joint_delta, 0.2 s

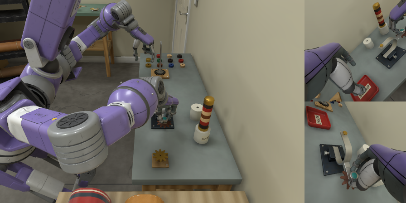R joints 146 41 -108 111 -91 46 -154, 522 -35 98, 0 1 -100, 67 74 1, 17, tips 15 30 124, 24 62 125, 6 63 125, -10 42 56. L joints 138 73 -67 126 91 -88 40, 442 235 222, 0 0 -100, -97 26 0, 38, tips 15 -10 125, 15 -83 125, 6 -43 75, -10 -40 66. Torso joints 314. Base. Camera 450 -661 629, 3 81 -59, 100 -2 2

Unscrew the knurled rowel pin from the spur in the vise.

R500500500500499502501486t500510497i499497499m500496498r500500500 L500500500500500500500501t500500500i500500500m500500500r500500499 B500500500
